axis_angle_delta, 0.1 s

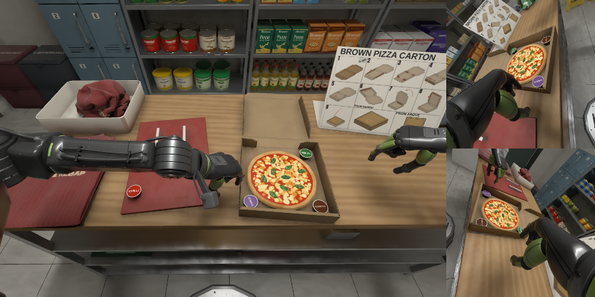R 420 -422 152, 8 15 -98, 50 85 18, 32, tips 15 14 124, 15 79 126, 7 43 74, -10 40 66, -21 39 59. L 388 -15 86, 2 -5 -100, -54 84 -5, 32, tips 15 -14 124, 15 -79 126, 6 -44 74, -10 -40 66, -21 -39 60. Base. Head 0 49. Camera 101 -3 577, 66 0 -75, 0 -100 0

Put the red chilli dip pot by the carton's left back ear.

right position: 0.0 0.0 0.0; gripper: 3.1; thumb: 0.0 0.0 0.0; index: 0.0 0.0 0.0; middle: 0.0 0.0 0.0; ring: 0.0 0.0 0.0; little: 0.0 0.0 0.0
left position: 0.4 5.6 -0.1; rotation: 0.61 -0.75 -0.23 6.6; thumb: 0.0 0.1 0.0; index: 0.0 -0.1 0.0; middle: 0.0 0.0 0.0; ring: 0.0 0.0 0.0; little: 0.0 -0.1 0.0
base: 0.0 0.0 0.0
head: 0.1 -0.1
